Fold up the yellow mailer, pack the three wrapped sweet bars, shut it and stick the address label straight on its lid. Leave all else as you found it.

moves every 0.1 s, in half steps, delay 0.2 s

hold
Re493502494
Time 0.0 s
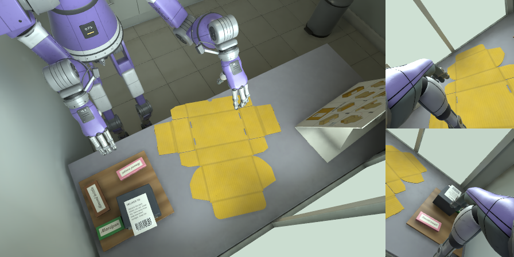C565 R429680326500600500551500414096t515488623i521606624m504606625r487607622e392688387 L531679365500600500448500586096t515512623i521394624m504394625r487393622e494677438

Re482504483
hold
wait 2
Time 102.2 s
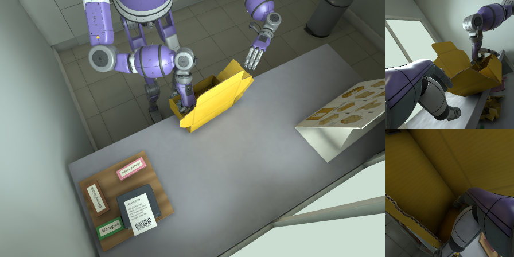C565 R487721375456589494555522420068t516492623i515605623m506544574r490540566e419676399 L561713424470573438532569565044t515483625i521424626m504423626r487423622e550675528

L469490467512514493500
L459476458517520490500
L458464456522524487500
L461458459524528486500
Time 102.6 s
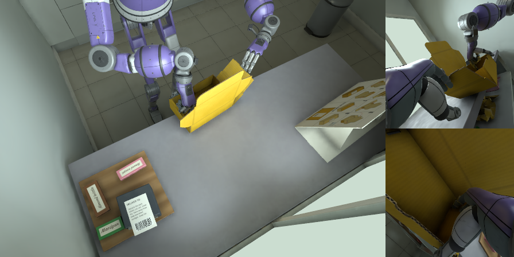C565 R487721375456589494555522420067t516492623i515605623m506544574r490540566e419676399 L556713420468577444539564566044t515483625i521424626m504423626r487423622e551675526

L463458459523528483500
L462464457521528483500
L463474458521530483500
L467484460520530480500
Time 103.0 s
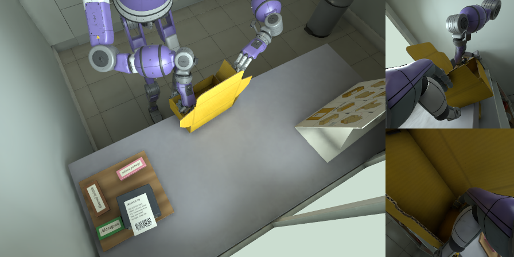C565 R487721375456589494555522420067t516492623i515605623m506544574r490540566e419676399 L548705413469588463558548566044t515483625i521424626m504424626r487423622e561668516

L470492463517524482500
L468496465515518483500
Rr500501502 L463502466512510487500m499499500
L462508470509504490500
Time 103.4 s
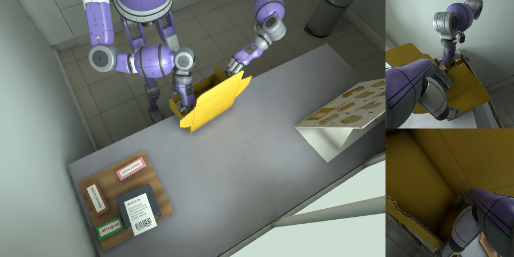C565 R487721375456589494555522420067t516492623i515605623m506544574r490540566e419676399 L541702406476595481575531559044t515483625i521424626m504424626r487423622e565665501

L464518472506500491500
L468526473507500489500m500498500e493504469
Rr499501501 L475536477506500491500
L484544483506500491500i500498500
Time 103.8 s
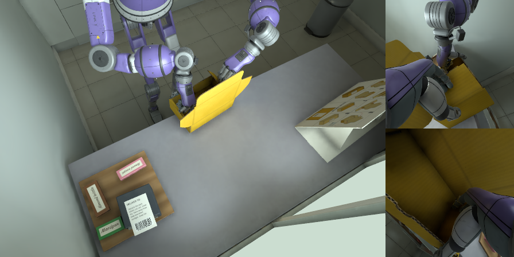C565 R487721375456589494555522420067t515492623i515605623m506544574r491540566e419676399 L534704401483598488579521558044t515483625i521425626m503424625r487423622e564666491

L490548489506500493500i500498500
L494548492505500495500
Rt501500500 L495544495503500495500
L495542495503500495500m500500501
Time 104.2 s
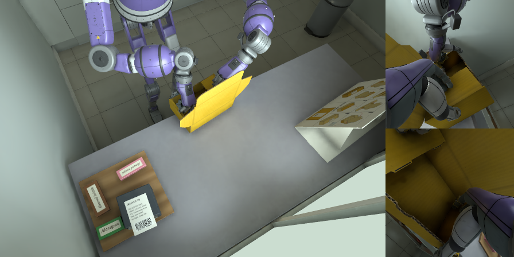C565 R487721375456589494555522420067t515492623i515605623m506544574r490540566e419676398 L531712398488599492580514558045t515483625i521424626m504423625r487423622e562668487

Rr498501501 L495538495504500493500
L497538495506500493500
L499536496506500493500
L501534494503500495500
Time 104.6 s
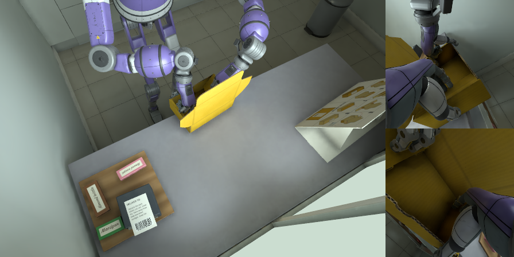C565 R487721375456589494555522420067t516492623i515605623m506544574r490540566e419676398 L529720398492600494580510559045t515483625i521423626m504423626r487423622e560670485

L499524496503500497500i500501500
Rr500501502
Rt499500500
hold
